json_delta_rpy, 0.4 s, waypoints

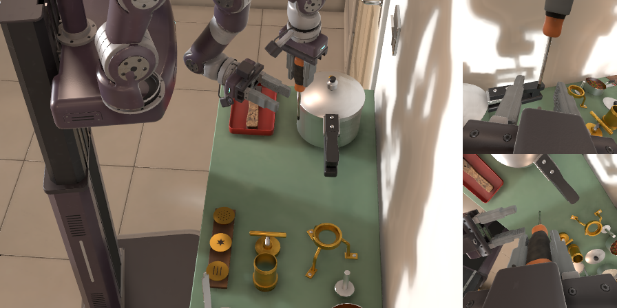R 421 -99 353, 0 0 -100, 73 -68 0, 30. L 382 -62 250, 79 -61 -10, -61 -79 -1, 45. Base. Camera 185 -1315 1534, 4 65 -76, 100 -9 -2

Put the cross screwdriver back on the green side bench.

{"right": {"position": {"x": -3.1, "y": -0.7, "z": 1.2}, "rotation": {"roll": 0.0, "pitch": 0.0, "yaw": 3.5}, "grip": 0.22}, "left": {"position": {"x": -4.9, "y": -2.3, "z": 4.9}, "rotation": {"roll": -1.7, "pitch": -2.0, "yaw": -0.7}}, "base": {"forward": 0.1, "left": 0.0, "turn_left": 0.0}}
